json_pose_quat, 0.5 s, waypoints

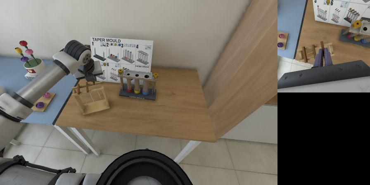R 683 279 1019, 39 16 -91, 41 -91 1, 7. Base. Head 6 50. Camera 247 8 1464, 64 7 -77, 10 -99 0
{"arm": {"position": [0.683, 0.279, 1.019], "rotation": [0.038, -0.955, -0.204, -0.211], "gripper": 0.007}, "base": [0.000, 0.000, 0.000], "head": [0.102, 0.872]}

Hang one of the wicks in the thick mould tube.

{"arm": {"position": [0.685, 0.274, 1.143], "rotation": [0.036, -0.957, -0.196, -0.211], "gripper": 0.004}}
